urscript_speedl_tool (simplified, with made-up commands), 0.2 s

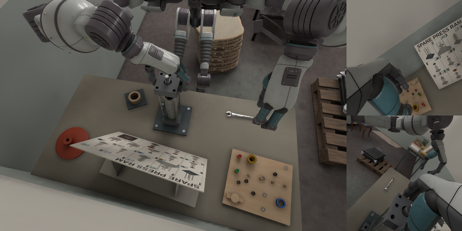R -48 507 370, 3 100 -3, 97 -4 -23, 72, tips 22 10 153, 34 103 155, 9 103 155. L 226 486 243, 0 100 0, 23 0 97, 36, tips 21 -30 153, 34 -86 154, 9 -86 155. Base. Camera 789, -5 90 44, 100 6 0

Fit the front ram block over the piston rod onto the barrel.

right: speedl(in_tool([-0.002, 0.000, 0.023, 0.00, 0.00, 0.00]), a=5)
right: rq_move(132)
right: set_thumb([0.000, 0.000, 0.000])
right: set_index([0.000, 0.000, 0.000])
right: set_middle([0.000, 0.000, 0.000])
left: speedl(in_tool([0.000, 0.000, 0.000, 0.00, 0.00, 0.00]), a=5)
left: rq_move(178)
left: set_thumb([0.000, 0.000, 0.000])
left: set_index([0.000, 0.000, 0.000])
left: set_middle([0.000, 0.000, 0.000])
set_base([0.000, 0.000, 0.00])
